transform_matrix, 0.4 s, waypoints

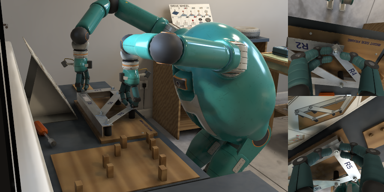R 518 -205 56, 1 0 -100, -46 -89 -1, 17, tips 0 -18 130, 12 15 130, -12 17 131. L 390 44 55, 0 0 -100, -10 100 0, 17, tips 0 17 129, 12 -17 131, -12 -15 130. Base. Camera 830 1262 504, -36 -88 -30, -93 37 1
right matrix: 0.889 -0.458 0.005 0.518 -0.458 -0.889 0.003 -0.205 0.003 -0.005 -1.000 0.056; gripper: 0.017; thumb: 0.000 -0.018 0.130; index: 0.012 0.015 0.130; middle: -0.012 0.017 0.131
left matrix: -0.995 -0.096 0.001 0.390 -0.096 0.995 -0.003 0.044 0.000 -0.003 -1.000 0.055; gripper: 0.017; thumb: 0.000 0.017 0.129; index: 0.012 -0.017 0.131; middle: -0.012 -0.015 0.130
base: 0.000 0.000 0.000

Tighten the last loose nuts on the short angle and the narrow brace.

right matrix: 0.992 0.124 -0.001 0.519 0.124 -0.992 -0.002 -0.202 -0.001 0.002 -1.000 0.057; thumb: 0.000 -0.019 0.130; index: 0.012 0.016 0.130; middle: -0.012 0.017 0.130
left matrix: -0.995 -0.097 0.001 0.390 -0.097 0.995 -0.003 0.044 0.000 -0.003 -1.000 0.055; thumb: 0.000 0.017 0.130; middle: -0.012 -0.016 0.130
